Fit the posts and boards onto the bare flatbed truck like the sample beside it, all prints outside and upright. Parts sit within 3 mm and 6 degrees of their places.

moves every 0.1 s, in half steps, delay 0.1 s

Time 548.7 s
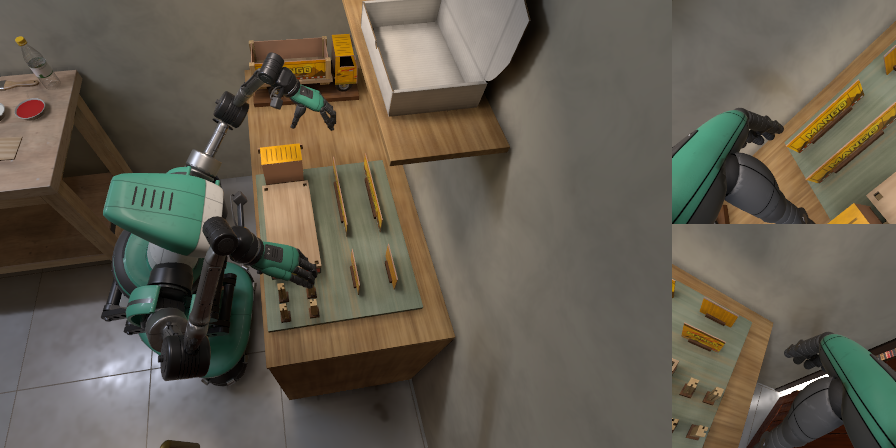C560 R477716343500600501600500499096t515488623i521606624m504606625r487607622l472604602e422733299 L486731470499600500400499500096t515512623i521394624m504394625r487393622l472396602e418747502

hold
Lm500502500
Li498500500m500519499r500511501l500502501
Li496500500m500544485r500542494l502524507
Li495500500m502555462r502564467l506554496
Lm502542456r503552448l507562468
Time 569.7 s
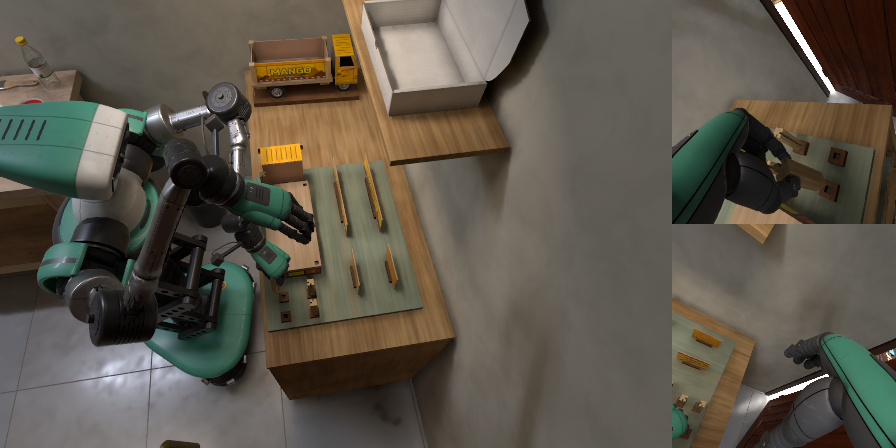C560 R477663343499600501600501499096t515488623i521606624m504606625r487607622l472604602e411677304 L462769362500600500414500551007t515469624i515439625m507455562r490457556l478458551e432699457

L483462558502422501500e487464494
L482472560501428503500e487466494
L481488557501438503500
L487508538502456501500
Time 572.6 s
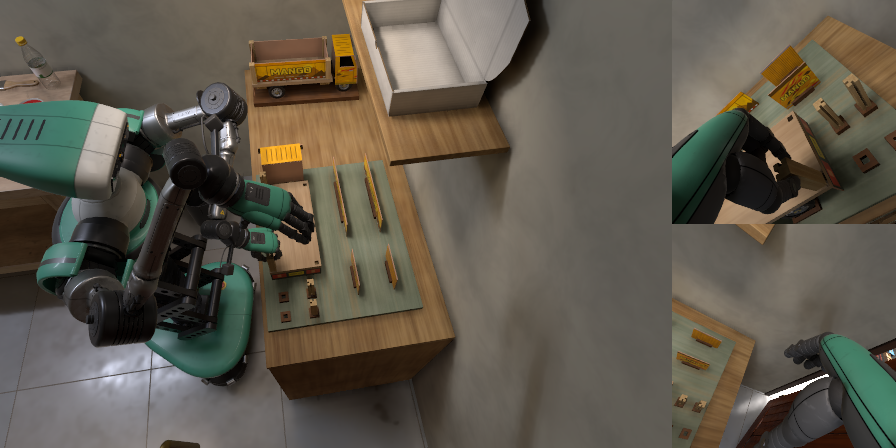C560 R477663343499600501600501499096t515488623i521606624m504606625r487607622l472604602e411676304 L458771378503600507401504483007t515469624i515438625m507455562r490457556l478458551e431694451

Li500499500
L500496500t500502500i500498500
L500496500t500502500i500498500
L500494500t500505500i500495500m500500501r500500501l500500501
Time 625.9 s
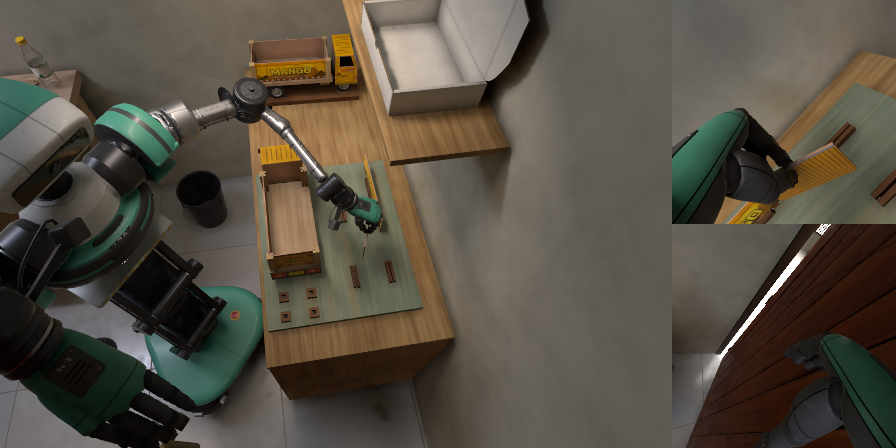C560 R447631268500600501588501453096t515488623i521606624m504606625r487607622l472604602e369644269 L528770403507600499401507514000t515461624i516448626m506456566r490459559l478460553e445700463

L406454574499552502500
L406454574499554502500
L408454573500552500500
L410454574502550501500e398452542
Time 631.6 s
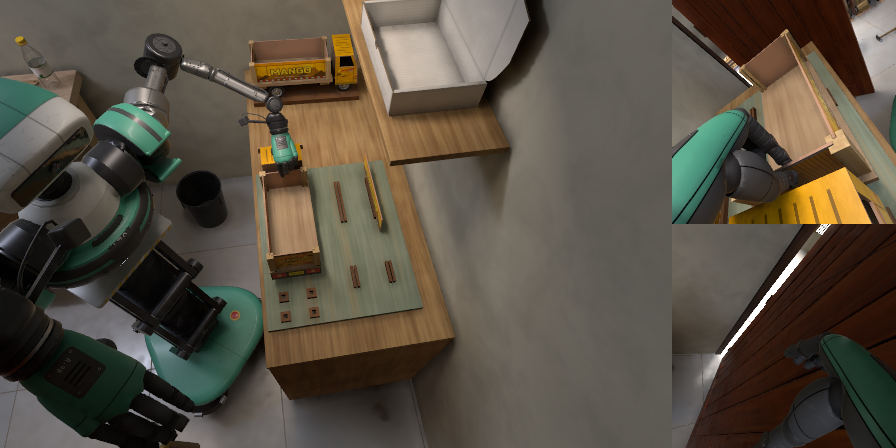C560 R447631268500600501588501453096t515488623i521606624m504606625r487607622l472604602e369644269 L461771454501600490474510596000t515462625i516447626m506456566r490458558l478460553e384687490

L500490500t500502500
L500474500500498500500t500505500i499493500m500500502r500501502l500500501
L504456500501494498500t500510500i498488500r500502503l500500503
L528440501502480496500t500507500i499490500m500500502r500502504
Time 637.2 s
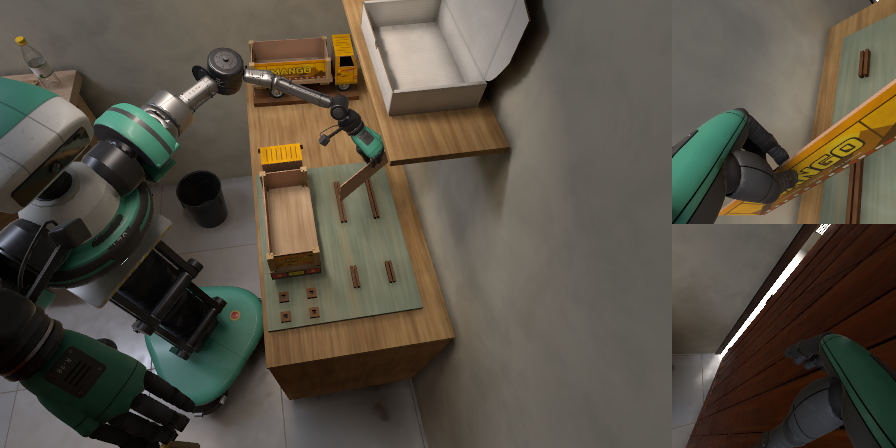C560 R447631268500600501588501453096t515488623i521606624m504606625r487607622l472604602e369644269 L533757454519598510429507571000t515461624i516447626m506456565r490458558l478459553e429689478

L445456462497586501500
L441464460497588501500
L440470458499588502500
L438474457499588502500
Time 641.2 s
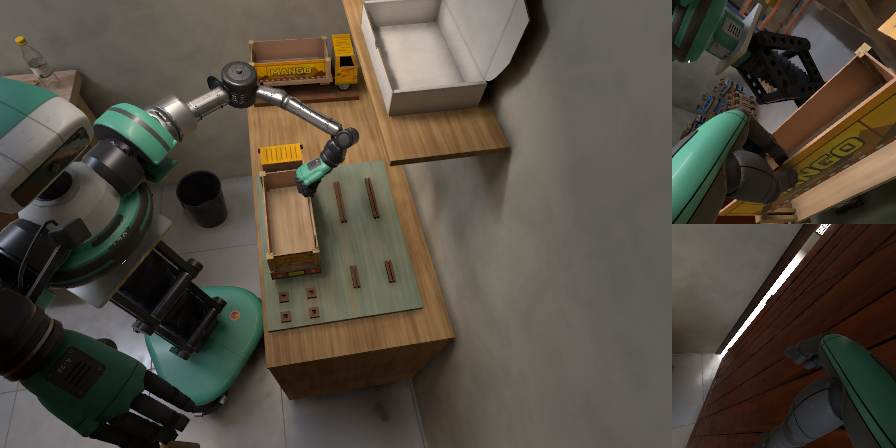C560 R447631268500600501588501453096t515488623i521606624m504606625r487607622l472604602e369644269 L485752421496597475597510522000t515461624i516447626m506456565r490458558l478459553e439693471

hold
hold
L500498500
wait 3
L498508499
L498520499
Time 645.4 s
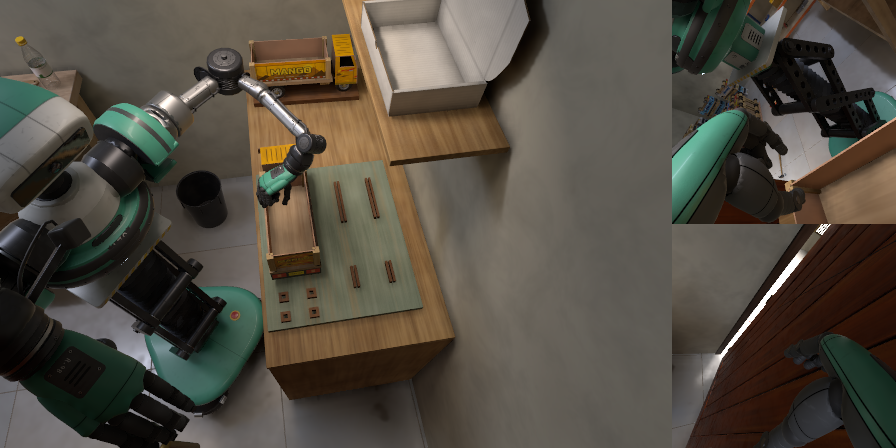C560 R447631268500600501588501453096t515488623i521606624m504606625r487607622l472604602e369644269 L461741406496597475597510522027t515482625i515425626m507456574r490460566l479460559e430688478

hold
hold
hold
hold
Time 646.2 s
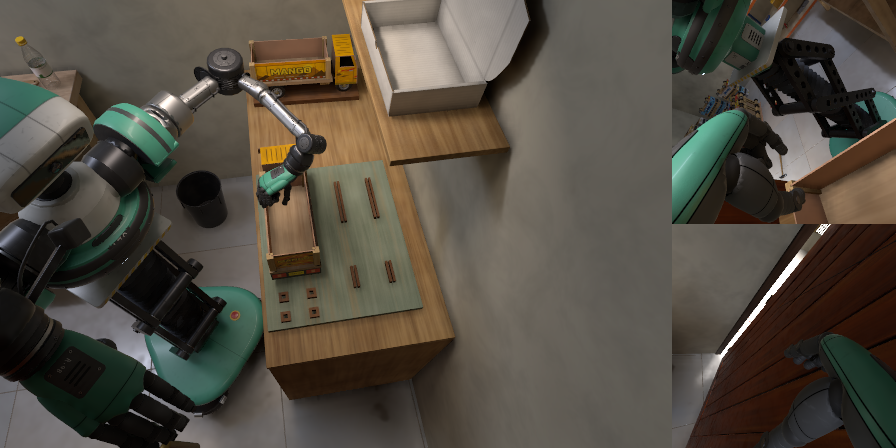C560 R447631268500600501588501453096t515488623i521606624m504606625r487607622l472604602e369644269 L461741406496597475597510522027t515482625i515425626m507456574r490460566l479461559e430688478

done
